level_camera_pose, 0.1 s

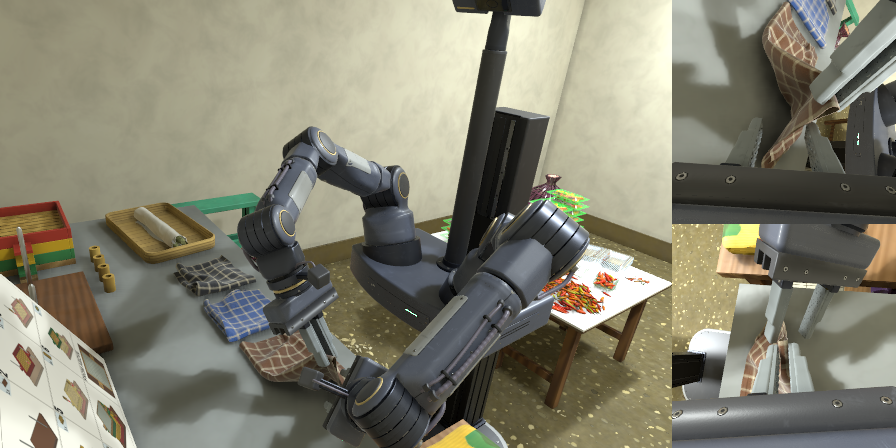R 20 491 618, 47 87 -19, -64 19 -74, 10. L 46 543 595, -21 58 79, 41 -68 61, 45. Base. Camera 1390, 3 39 92, 100 -7 0
R505623404547587481436519426010 L512636399479558579541432561045 B500500500

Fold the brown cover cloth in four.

R505623404547587481436519426007 L513636401
